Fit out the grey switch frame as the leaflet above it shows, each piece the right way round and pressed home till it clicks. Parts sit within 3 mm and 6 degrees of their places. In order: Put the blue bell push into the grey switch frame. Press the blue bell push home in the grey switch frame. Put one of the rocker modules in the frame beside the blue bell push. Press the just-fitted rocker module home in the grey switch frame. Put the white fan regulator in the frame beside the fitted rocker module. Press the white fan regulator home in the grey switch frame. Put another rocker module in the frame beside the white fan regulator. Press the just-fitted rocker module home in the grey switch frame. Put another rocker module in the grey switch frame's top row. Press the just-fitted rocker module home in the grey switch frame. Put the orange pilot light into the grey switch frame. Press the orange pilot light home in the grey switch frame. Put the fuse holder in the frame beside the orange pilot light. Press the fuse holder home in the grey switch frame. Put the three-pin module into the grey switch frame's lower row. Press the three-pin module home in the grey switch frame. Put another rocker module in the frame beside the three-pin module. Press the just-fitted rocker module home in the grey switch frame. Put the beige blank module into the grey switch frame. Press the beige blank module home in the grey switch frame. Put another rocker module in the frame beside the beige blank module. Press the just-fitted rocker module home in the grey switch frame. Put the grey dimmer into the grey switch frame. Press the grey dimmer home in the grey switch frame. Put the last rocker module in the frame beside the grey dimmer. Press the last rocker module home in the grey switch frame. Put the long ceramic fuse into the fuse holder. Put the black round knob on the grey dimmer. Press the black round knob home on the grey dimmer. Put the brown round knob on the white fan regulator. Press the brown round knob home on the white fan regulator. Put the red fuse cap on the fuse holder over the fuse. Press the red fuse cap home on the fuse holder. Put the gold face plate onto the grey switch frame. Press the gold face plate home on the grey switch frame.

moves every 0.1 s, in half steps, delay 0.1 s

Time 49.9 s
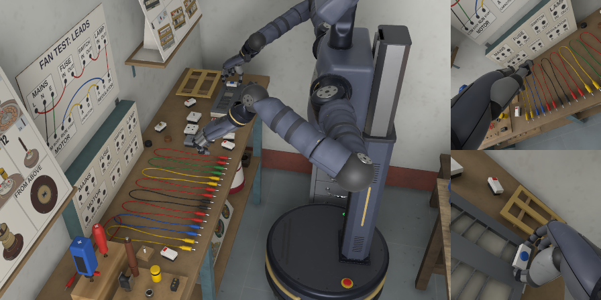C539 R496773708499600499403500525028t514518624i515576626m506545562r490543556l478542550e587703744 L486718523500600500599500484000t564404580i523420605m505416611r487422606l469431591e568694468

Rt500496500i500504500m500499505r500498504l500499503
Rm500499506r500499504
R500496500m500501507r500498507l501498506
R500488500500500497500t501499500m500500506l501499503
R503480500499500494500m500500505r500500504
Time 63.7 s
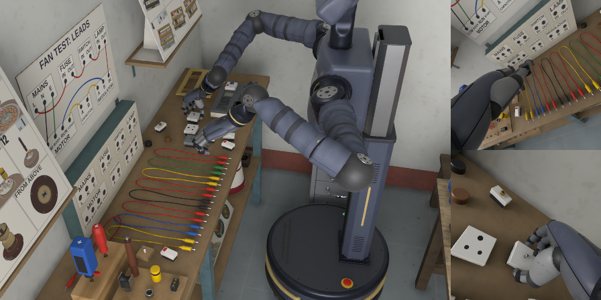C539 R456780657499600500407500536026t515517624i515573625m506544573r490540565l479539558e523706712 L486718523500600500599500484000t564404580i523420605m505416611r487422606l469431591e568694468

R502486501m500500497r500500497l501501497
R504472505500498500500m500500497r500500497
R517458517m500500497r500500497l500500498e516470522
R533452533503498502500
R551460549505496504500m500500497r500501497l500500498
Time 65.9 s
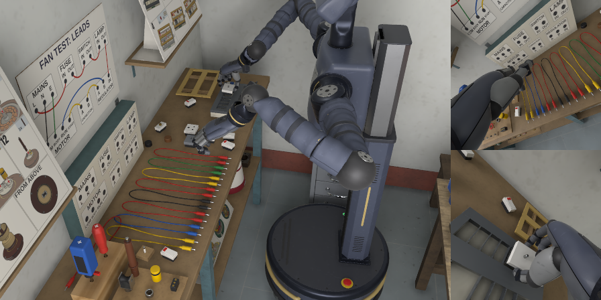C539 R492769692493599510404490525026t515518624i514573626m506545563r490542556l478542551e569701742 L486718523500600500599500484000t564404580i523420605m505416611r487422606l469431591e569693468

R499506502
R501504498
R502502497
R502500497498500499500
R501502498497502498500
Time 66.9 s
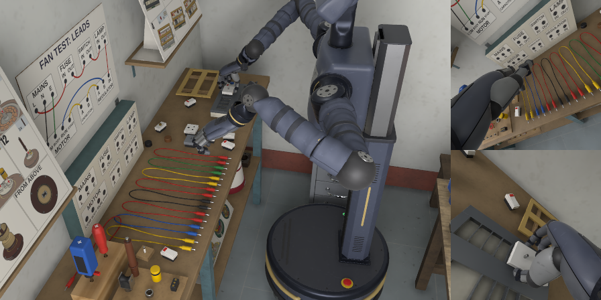C539 R491772693498600501403497526026t515518624i514573626m506545563r490542556l478542551e570701742 L486718523500600500599500484000t564404580i523420605m505416611r487422606l469431591e569693468

R499506502500500500500t500499500i500501500r500499500
Rt500499500i500503500r500499500
Rt500498500i500504500
Rt500497500i500505500
Rt500495500i500506500m500499505r500500503l501498502
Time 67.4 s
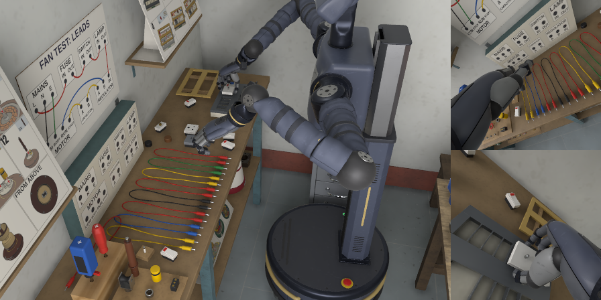C539 R491773693499600499403499526030t514515624i514575626m506545563r490542556l478542550e571701743 L486718523500600500599500484000t564404580i523420605m505416611r487422606l469431591e569693468

Ri501504500m500499506r500499503l501498505
R500490500t501502500i501500500m500500507r500499507l500499504
R500474500m500500506l499501504
R502470501501500498500t500510500i500491500m500500506r500500506l500499505
R503480502502500497500t500502500i500497500
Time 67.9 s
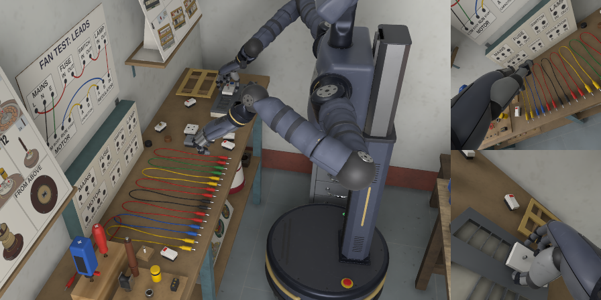C539 R491770693498600499403499525033t515513625i515579626m506544571r490540562l478540555e572701743 L486718523500600500599500484000t564404580i523420605m505416611r487422606l469431591e569693468

R502488504t501507499i501493499m500500501r500500501l501499502
Rt500504500i500495500m500500501r500500501l501500501
Ri500495500
Rt500503500
Rt500509500i500495500
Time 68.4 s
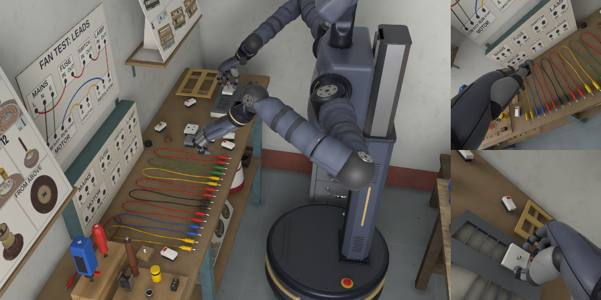C539 R492767694500600500403500525021t515521624i515571626m506544575r490541566l479539559e572700743 L486718523500600500599500484000t564404580i523420605m505416611r487422606l469431591e569693468

Rt500504500i500495500
R500502500t500504500i500495500
Ri500498500
Rt500506499i500494499m500500498r500500499l500500499
Rt500503500i500498500m500500499r500499500l499500500
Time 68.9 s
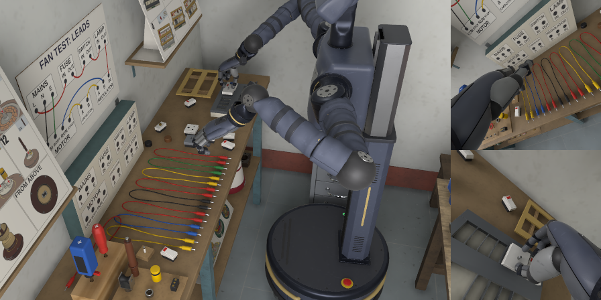C539 R492768694500600500403500525012t515527624i515565626m506544575r490541566l479539560e572700743 L486718523500600500599500484000t564404580i523420605m505416611r487422606l469431591e569693468

Rt500503499i500496499l499500500
Rt500506498i501493498m500500498r500500498l500500499
R500504500t500500501i500501500m500500501r500501500l501500500
R500510500t500498501
R500522500r500500501
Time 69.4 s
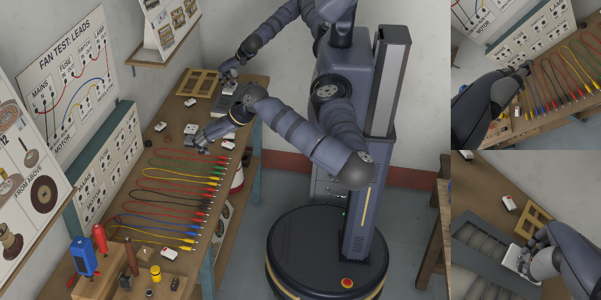C539 R492768694500600500403500525002t515534623i516558624m507544573r490540565l478539559e572700743 L486718523500600500599500484000t564404580i523420605m505416611r487422606l469431591e569693468

R502536501e490504497 Le499500502
R502538504i499504501
R500532503t500498501i499504502
Ri499504501
R502530504t502501500i500499500m500500499
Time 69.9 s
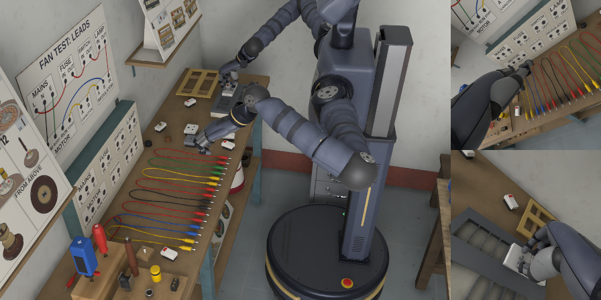C539 R491770693498600500403498525005t514533623i516561625m507544575r490540566l479539559e571700743 L487718522500600500599500483000t564404580i523420605m505416611r487422606l469431591e569693468

Rt502507499i501494499m500500497r500500498l500500498
R502520504t502505499i501495499m500500498
R502504504t501502500i500499500r500500499l500500499
R501494496t501490501i500509500m500500502r500500501l500500501
R498490482t500479501i499520501r500500502l500500502
R492488460t500477501i499523501
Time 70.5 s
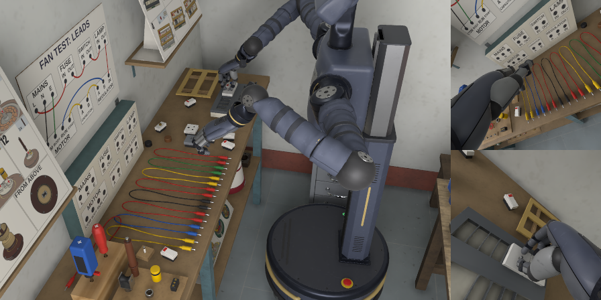C539 R491770693500600500403500525004t515533624i516561625m507544573r490540565l479539558e571700743 L485718523500600500599500484000t564404580i523420605m505416611r487422606l469431591e569693468

R484494437t500485500
R478500420i500506500e409490466
R476500411
R475498405
R477500405
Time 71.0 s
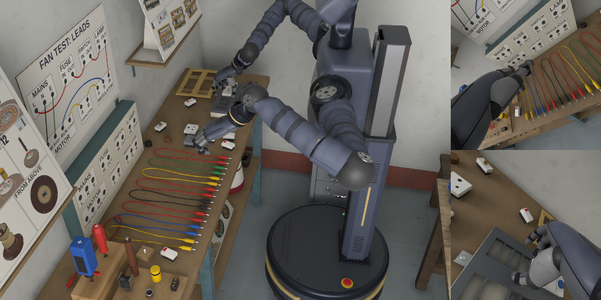C539 R487769675500600500403500525037t515511624i515583626m507544574r490540566l479539560e552698736 L486718523500600500599500484000t564404580i523420605m505416611r487422606l469431591e569693468

R476502406e408498436
R475504405 Le501502498
R477508409
R479512416
R482514436
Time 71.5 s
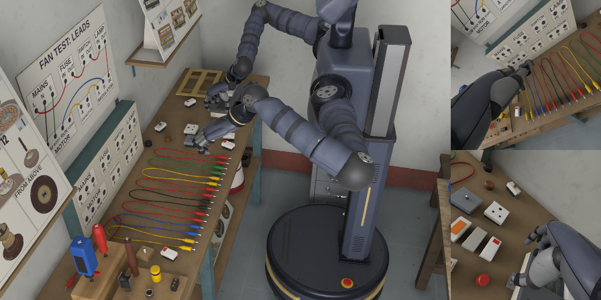C539 R480769651500600500403500525037t515511624i515583626m507544574r490540566l479539560e527700718 L486718523500600500599500484000t564404580i523420605m505416611r487422606l469431591e568694468

R489518460
R495516479e483504476
Re494500491
R500500500500500500500
hold
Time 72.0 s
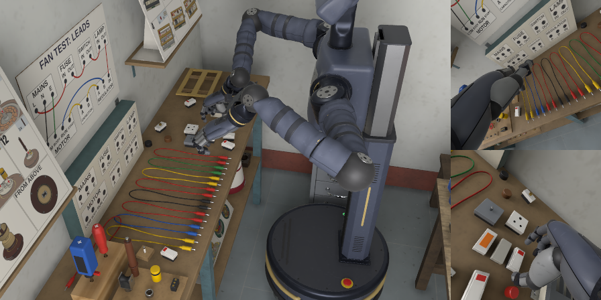C539 R477773638500600500403500525037t515511624i515583626m507544574r490540566l479539560e519702708 L486718523500600500599500484000t564404580i523420605m505416611r487422606l469431591e568694468

R500500500
R500506500
R500516500500502500500
R502522501
R502522501
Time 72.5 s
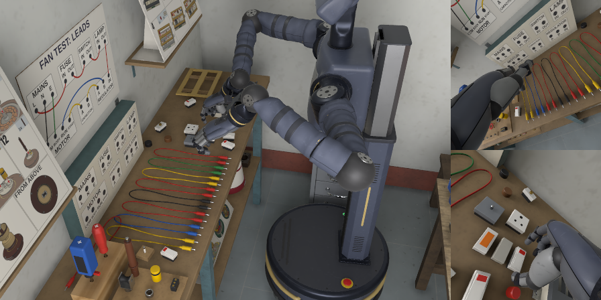C539 R477776638500600500404500526037t515511624i515583626m507544574r490540566l479539560e519704708 L486718523500600500599500484000t564404580i523420605m505416611r487422606l469431591e568694468

R500518500t500509500i500493499
R500514500t500513500i500490499
R500508500i500488500
Rt500502500i500497500
Rt501506499i501493499m500500497r500500498l500500498
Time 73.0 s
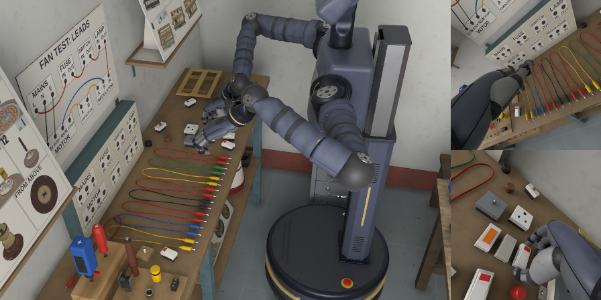C539 R477779638500600500404500526026t515519625i515575626m507544574r490540566l479539560e519707707 L486718523500600500599500484000t564404580i523420605m505416611r487422606l469431591e568694468

Rt501511498i501488498r500500497l501500497
Ri501489498m500500497
Rt501514498i502487498m500500497r500500497l501501497
R502492501i502487498m500500497r500500497
R502476504m500500497l500500498
R503460520502500501500m500500497r499500497l500500498e510468517
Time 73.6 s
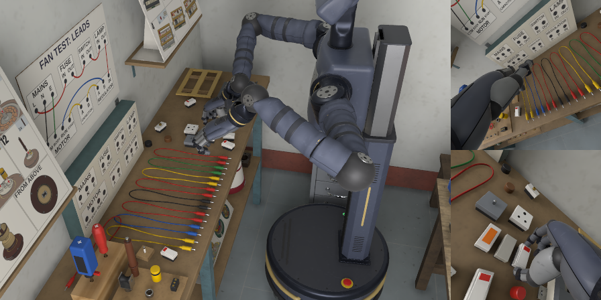C539 R477779638500600500404500526024t515520625i515575625m507544569r491540562l479540555e519706708 L486718523500600500599500484000t564404580i523420605m505416611r487422606l469431591e568694468

R513450544506500502500
R521454567509500501500m500500497r500501497l500501498
R524470586510498503500 L502498501
R526486598513498502500i501486497m500500497r500501498l500501498e564478566
R527494599513500502500e569484562
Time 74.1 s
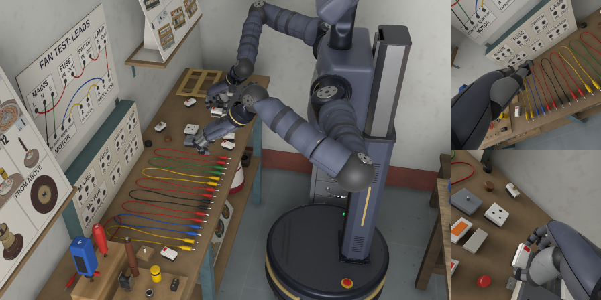C539 R481768653498600506403497526024t515520625i515575625m507544565r490541558l479541553e528698719 L486718523500600500599500484000t564404580i523420605m505416611r487422606l469431591e568694468

R525500595512500501500e572492557
R524504589510500503500m500501499r500501499l500501499
R522504575510500503500
R516508553507500500500
R508506530504500501500r499501499
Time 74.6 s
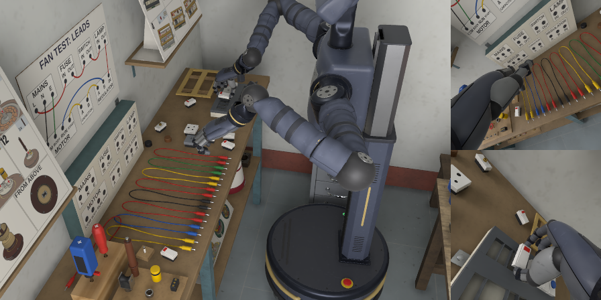C539 R488768679496598517404492525025t515520625i515574625m507545563r490542556l478542551e548697734 L486718523500600500599500484000t564404580i523420605m505416611r487422606l469431591e568694468

hold
hold
hold
hold
R502504504
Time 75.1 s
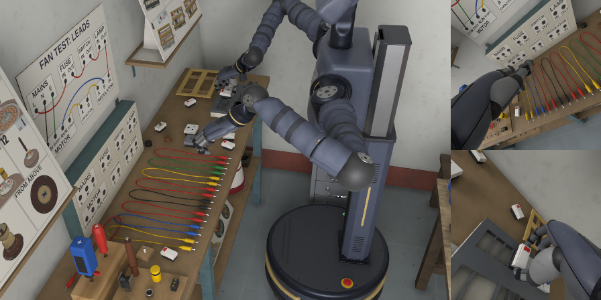C539 R489768682495598519404491525025t515520625i515574625m507545563r490543556l478542551e551697736 L486718523500600500599500484000t564404580i523420605m505416611r487422606l469431591e569694468

R503508507
R501510506
R502508501
R501504498
R502500497
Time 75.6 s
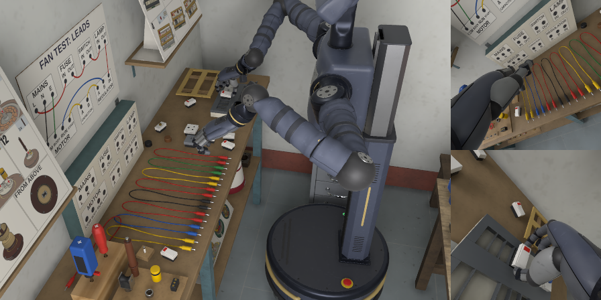C539 R490771683496598519404491525025t515520625i515574625m507545563r490543556l478542551e552698736 L486718523500600500599500484000t564404580i523420605m505416611r487422606l469431591e568694468

R502500497496500499500
R501502498491500499500
R501504506485500497500
R500506510477500494500
R497508510476500495500
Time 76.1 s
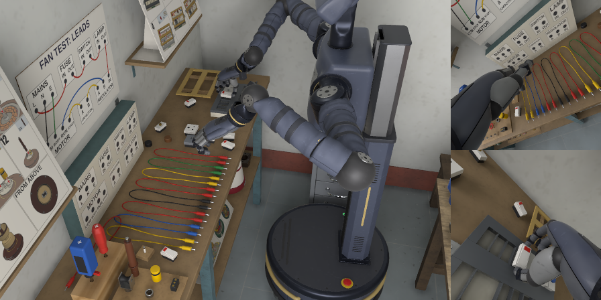C539 R490771683498599510403495526025t514520625i515575625m507545563r490543556l478542551e555699738 L486718523500600500599500484000t564404580i523420605m505416611r487422606l469431591e568694468

R497508508481500496500t501510498i501490498
R498508506t500503500i500497500
R500506500500500500500t499499500i500501500e497498498
Rt499498500i500502500e492492497
Rt500497500i500503500
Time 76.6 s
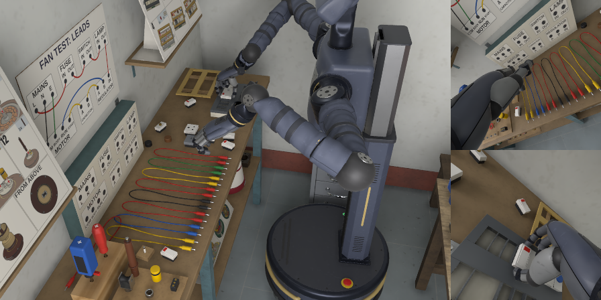C539 R490773684500600500403500526027t514518625i515576625m507545563r490543556l478542551e561700740 L486718523500600500599500484000t564404580i523420605m505416611r487422606l469431591e568694468

Rt500496500i500504500
Rt500495500i500504500m500499505r500500503l500498504
Ri500502500m500499506r500499503l500499503
R500496500t501498500m500500506r500498507l501498506
R500486500m500500506r500499504l501500503
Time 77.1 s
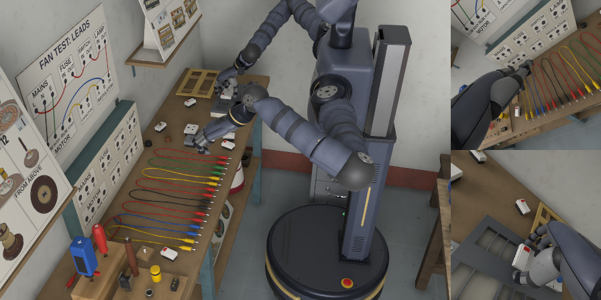C539 R490773684500600500403500526034t514513625i515581625m507544567r490542558l478541553e560699740 L486718523500600500599500484000t564404580i523420605m505416611r487422606l469431591e568694468

R504476501498500496500m500500505r500500504l500500503
R511466498497500490500m499499504r500500502l500500502
R522472496498500486500r500500502
R536490494496500482500m500500501r500500502
R534506495496500485500l501500501
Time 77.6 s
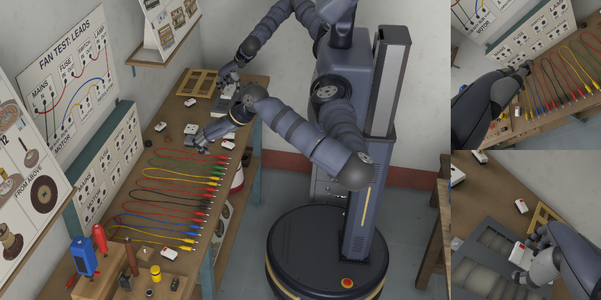C539 R492767684506600498404506526034t515513625i515580625m506543574r490541564l478540558e562696740 L486718523500600500599500484000t564404580i523420605m505416611r487422606l469431591e568694468

R516514499
R504522501500500497500r500499501
R500530500l500499501
R503534500i501502501
hold
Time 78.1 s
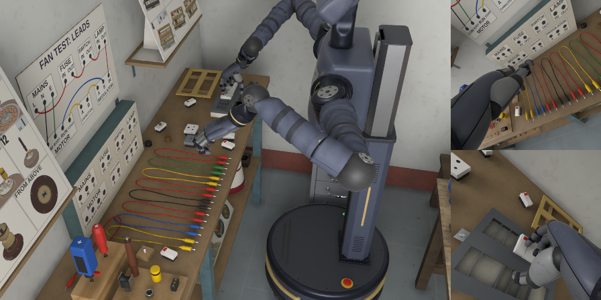C539 R496769683511599497404511526033t515513625i514578624m506544574r490540566l479540559e563697740 L486718522500600500599500484000t564404580i523420605m505416611r487422606l469431591e568693468

R506530502i502505502
Ri502506502
Ri502508502
R507520500i502509502
R507504500t500501499
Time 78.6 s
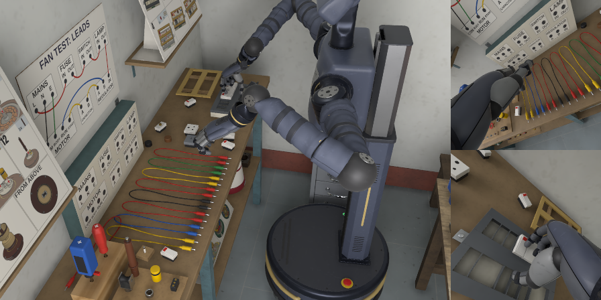C539 R496769683509600497404510526033t515513625i515577625m506544574r490540566l478539560e564697741 L486718522500600500599500484000t564404580i523420605m505416611r487422606l469431591e569694468

R496492499499496492500t500498500i502511501
R480484500498488496500t500498500i501510500
R458484500499472502500i500504499e492482497
R433488501499456504500i498497499
R413494501498444506500i498495499
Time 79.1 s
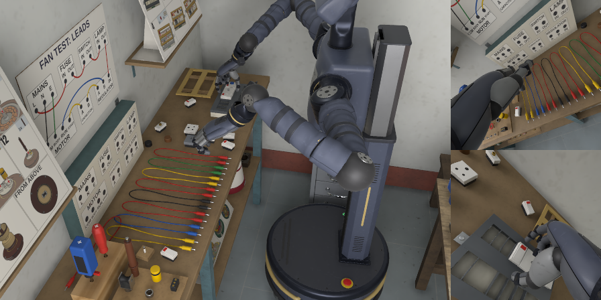C539 R490766683511599498401512511040t515511625i516588626m506544574r490540566l478539560e563695740 L486718523500600500599500484000t564404580i523420605m505416611r487422606l469431591e568694468

R401500500497438508500i499496500
R402502503496438509500
R409502503497442510500
R414506502497446510500
R417518502497448510500
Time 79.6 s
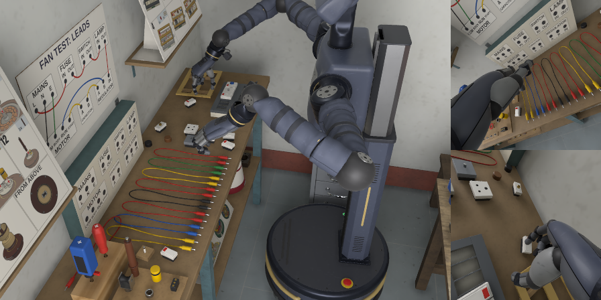C539 R464766684505600501411505456038t515511625i515583626m506544574r490540566l478539560e551695735 L486718523500600500599500484000t564404580i523420605m505416611r487422606l469431591e568694468

R426528503497454508500
R453534500498468506500
R480532500499484504500
R494518501
hold
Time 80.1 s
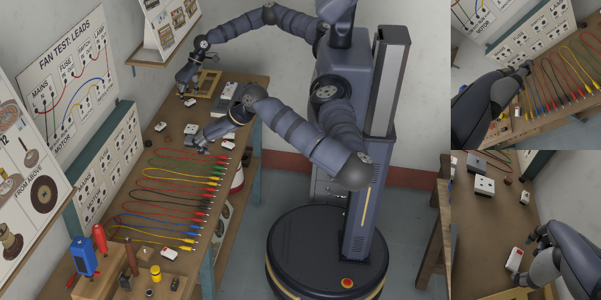C539 R450773684500600500428500431038t515511625i515583626m506544574r490540566l478539560e539705728 L486718523500600500599500484000t564404580i523420605m505416611r487422606l469431591e568694468

hold
hold
R501510498e498496499
R504518495
R502520497
